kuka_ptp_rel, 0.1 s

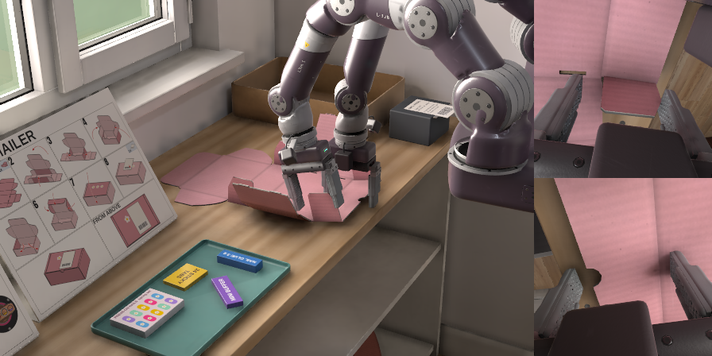R joints -27 41 34 90 3 16 -66, 385 -22 16, -2 1 -100, 100 -2 -2, 93. L joints -14 43 31 78 5 44 -82, 410 90 49, -29 1 -96, -96 2 29, 81. Torso joints 699. Base. Camera -238 1553 877, 42 -80 -44, -89 -45 -2

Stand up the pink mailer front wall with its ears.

R: GRIP(93.8)
L: PTP_REL {A1 -0.01, A2 -1.14, A3 -0.12, A4 0.28, A5 -0.61, A6 -0.93, A7 0.47}
L: GRIP(79.9)
